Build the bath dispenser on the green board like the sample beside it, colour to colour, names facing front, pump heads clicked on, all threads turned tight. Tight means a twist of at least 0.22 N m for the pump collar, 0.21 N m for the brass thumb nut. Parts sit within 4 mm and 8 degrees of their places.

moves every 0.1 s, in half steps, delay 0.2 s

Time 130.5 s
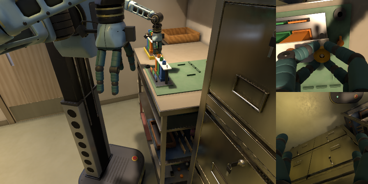C531 R482550351500600500529500596112t519434631i519566631m481566631r481434631e415518323 L526601545500600500506500600005t519510630i519489631m481490630r481510630e460517571

L500498500500642500500t499494498m500509496r500490496e503498500
L500498500500642500500
L500498500500642500500
L499498499500642500500i500511495e500498500
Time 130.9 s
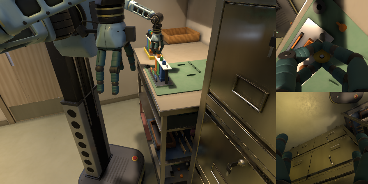C531 R482550351500600500529500596112t519434631i519566631m481566631r481434631e415518323 L526601545500600500582500558000t519506629i519492629m481493629r481506629e461516571

L499498499499642499500
L497498500499642499500
L499498501500642500500
L499498501500642500500i500510496r500492496e503494500
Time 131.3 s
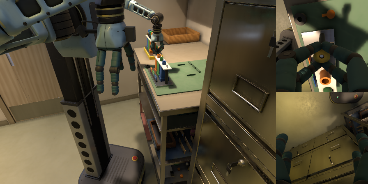C531 R482550351500600500529500596112t519434631i519566631m481566631r481434631e415518323 L526601545500600500600500491000t519506629i519492629m481493629r481506629e461515571

L500498500500642500500m500508497r500492497
L500498500500640500500t500496498i500509497
L500498500500640500500m500507497r500493497e499498501
L500498500499642499500t500497499i500508497m500507497
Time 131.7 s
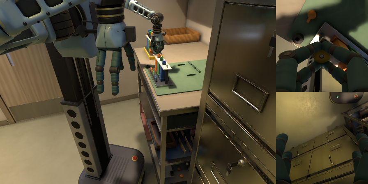C531 R482550351500600500529500596112t519434631i519566631m481566631r481434631e415518323 L526601545499600500562500422000t519506629i519493629m481493629r481507629e462514571

L500498500499642499500i500507497m500505498r500494498
L500498500499642499500t499498500i500505498m500504499r500496499
L500500500500636500500t499499500m500503499e503494500
L500500500500612500500i500503499m500502500r500497499
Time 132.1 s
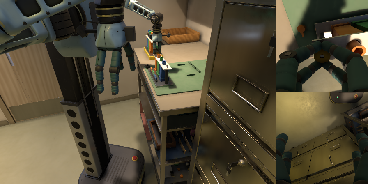C531 R482550351500600500529500596112t519434631i519566631m481566631r481434631e415518323 L526601545500600500487500401000t519507630i519493630m481493629r481507630e462513571

L499500499500584500500t499500500i500502500m500501500r500498500
L499500499500560500500i500501500m500501500r500499500
L499500499500550500500t499501500m500499500
L500500500500548500500i500501500
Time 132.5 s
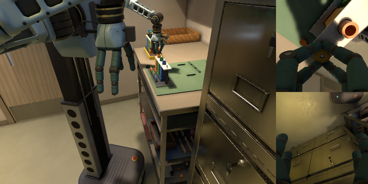C531 R482550351500600500529500596112t519434631i519566631m481566631r481434631e415518323 L526601545500600500432500427000t519507630i519492630m481493630r481508630e463512571

L500500500500552500500r500500499e496504501
L500500500500576500500r500501500
L499500499500604500500t500501500i500500499
L499500499500628500500i500499500m500499501
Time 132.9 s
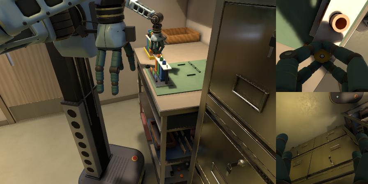C531 R482550351500600500529500596112t519434631i519566631m481566631r481434631e415518323 L526601545500600500414500449000t519508630i519492631m481493630r481508630e463512571

L499500499500630500500e500496500
L499500499500596500500t500499500i500502499m500501500r500498499
L499500499500554500500t500498500i500504499m500503499r500496499
hold
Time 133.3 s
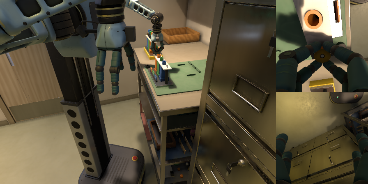C531 R482550351500600500529500596112t519434631i519566631m481566631r481434631e415518323 L526601545500600500401500515001t519509630i519491631m481493630r481509631e463511571

Li500503499m500502499
Lt499500499i500502499m500501499r500498499
Lt499500500i500501500m500499500
Lt499501500i500500499r500499500
